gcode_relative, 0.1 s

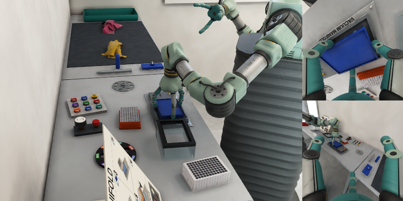R 396 -209 290, 38 92 -7, 87 -38 -30, 142, tips 0 -82 147, 71 41 147, -71 41 147. L 418 322 40, 0 0 -100, -50 86 0, 103, tips 0 60 148, 51 -30 147, -52 -30 147. Base. Camera 152 1350 683, 28 -82 -50, -94 -33 2

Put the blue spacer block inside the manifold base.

T2 G91 G1 X-0.1 Y0.2 Z-0.6 A0.0 B0.0 C0.0 S88.1
T2 M100 (index) 1.7 -1.1 1.0
